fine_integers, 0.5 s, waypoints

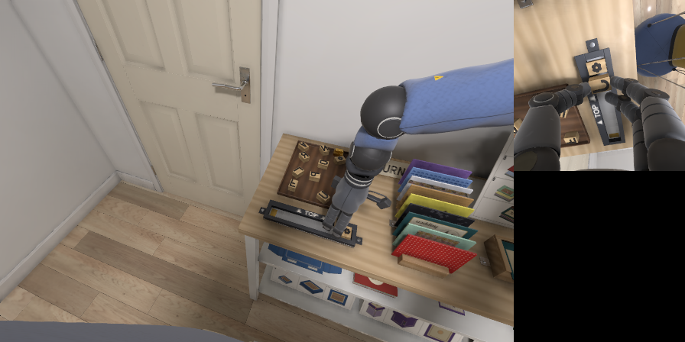R 555 -21 65, 0 0 -100, -98 21 0, 27, tips 0 -26 176, 15 27 178, -15 21 177. Base. Camera 129 30 665, 61 29 -73, 43 -90 0
55523,-2057,6528,-19772,24412,6,2676,0,-2563,17636,1517,2658,17828,-1517,2067,17687,0,0,0

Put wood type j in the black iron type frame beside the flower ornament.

55467,-2017,6257,-19784,24438,37,1209,0,-2039,17451,1517,1964,17647,-1517,2042,17683,-17,23,1
